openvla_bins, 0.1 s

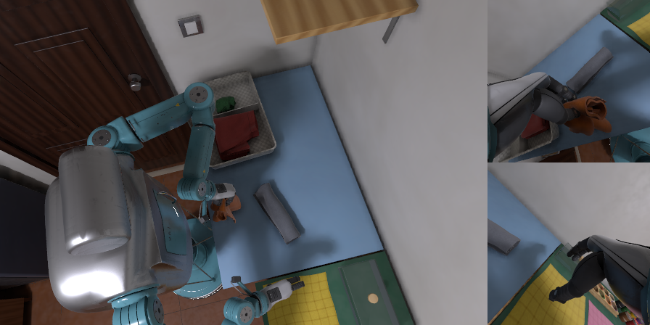R 139 413 982, 33 26 91, 89 -41 -21, 80, tips 15 -1 124, 21 94 126, 4 94 125. L -74 139 1048, -13 45 88, -88 36 -31, 5, tips 17 -34 125, 28 -52 126, 4 -57 124. Base. Camera 2044, -7 -37 -93

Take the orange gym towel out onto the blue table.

130 130 126 128 128 128 214 128 128 128 128 128 128 128 128 128 129 132 132 127 127 128 0 128 128 128 128 128 128 128 128 128 128 128 128
